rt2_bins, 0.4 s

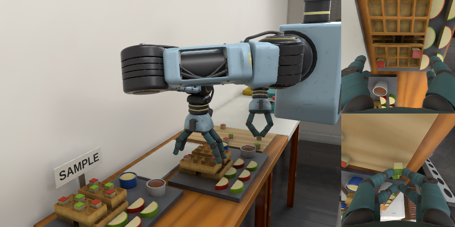R 262 -213 915, -15 34 -93, -92 -40 0, 14, tips 19 -15 130, 19 15 131, -19 8 128, -19 -8 128. L 330 124 942, 1 0 -100, -100 -9 -1, 112, tips 19 73 127, 19 -72 127, -19 -72 127, -19 72 128. Base. Camera -127 889 1331, 57 -78 -28, -81 -58 -4

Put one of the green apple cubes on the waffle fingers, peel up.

0 153 193 150 127 129 112 254 128 128 128 128 128 128 128 128 128 128 128 128 118 192 166 128 128 130 0 128 128 128 128 128 128 128 128 128 128 128 128 128 128 128
